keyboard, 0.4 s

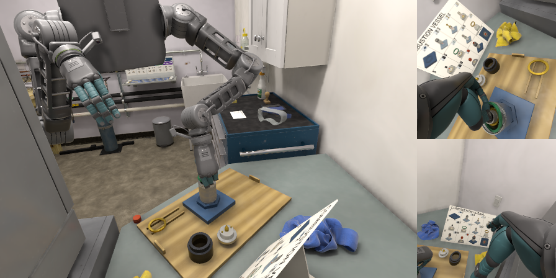R -238 156 516, 33 94 1, 43 -14 -89, 96, tips 15 -12 123, 21 106 124, 4 106 125, -13 107 122. L -41 460 633, 5 95 30, -20 -28 94, 0, tips 18 -40 107, 19 -50 108, 7 -44 65, -10 -42 57. Base. Camera 589, -3 43 90, 100 7 0

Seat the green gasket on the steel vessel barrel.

L> d1 r3 middle 0 -1 -2 ring 0 -1 -2
